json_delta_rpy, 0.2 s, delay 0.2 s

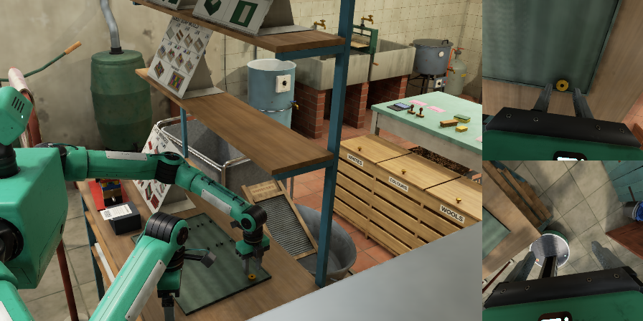R 506 -280 1186, 0 0 -100, 0 -100 0, 110. L 728 167 918, -1 0 -100, 87 50 -1, 40. Base. Camera 621 -1097 1957, 5 90 -44, 100 -5 0

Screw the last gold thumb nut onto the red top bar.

{"left": {"position": {"x": 0.3, "y": -0.2, "z": -8.6}, "rotation": {"roll": 0.0, "pitch": -0.3, "yaw": -0.4}}}
